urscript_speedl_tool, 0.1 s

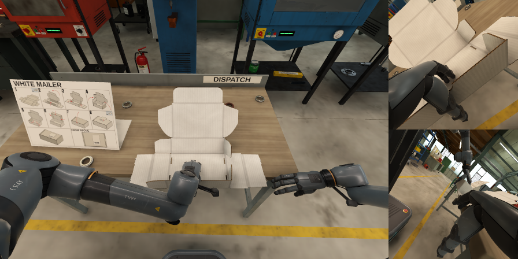R 377 691 251, -45 89 0, -89 -45 1, 96, tips 17 -13 122, 29 106 123, 6 107 124, -18 107 121. L 4 646 280, 4 100 -2, -9 -2 -100, 81, tips 17 4 124, 28 -95 125, 6 -92 122, -16 -86 121. Base. Head 0 50. Camera 1464, 0 76 64, 100 0 0

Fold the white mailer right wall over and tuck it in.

speedl(in_tool([-0.005, 0.085, 0.075, 0.00, 0.00, 0.00]), a=5) # right
rq_move(0) # right
set_thumb([0.000, 0.000, 0.000]) # right
set_index([0.000, 0.000, 0.000]) # right
set_middle([0.000, 0.000, 0.000]) # right
set_ring([0.000, 0.000, 0.000]) # right
speedl(in_tool([0.000, 0.000, 0.000, 0.00, 0.00, 0.00]), a=5) # left
rq_move(43) # left
set_thumb([-0.001, 0.014, 0.002]) # left
set_index([0.000, 0.000, 0.000]) # left
set_middle([0.000, 0.000, 0.000]) # left
set_ring([0.000, 0.000, 0.000]) # left
set_base([0.000, 0.000, 0.00])
set_head([0.00, 0.00])
